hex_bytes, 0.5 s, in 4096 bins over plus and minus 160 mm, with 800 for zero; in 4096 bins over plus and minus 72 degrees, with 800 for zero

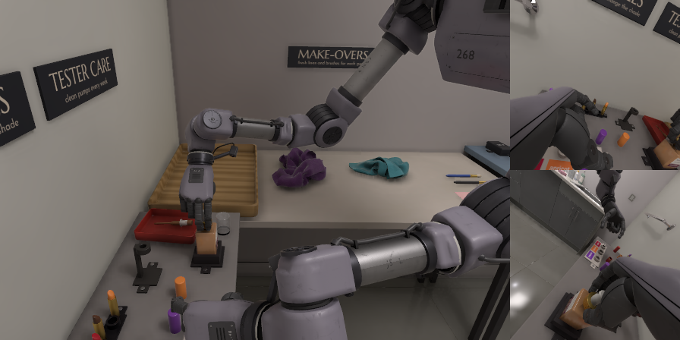R -112 461 673, 0 100 0, 1 0 -100, 25, tips 15 25 125, 22 65 126, 5 66 126, -11 40 66, -27 37 59. L -74 428 392, -22 57 79, 96 0 27, 46, tips 15 -4 124, 24 -88 126, 5 -43 74, -11 -40 66, -27 -38 59. Base. Camera 574, 1 43 90, 100 -2 0

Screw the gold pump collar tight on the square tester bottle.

7F880480C8007FEC56EE58349AE7557F372A7B68007577AA8018007D88038017DE800800800800800800835800800800800800800800800800800800800800800800800800800
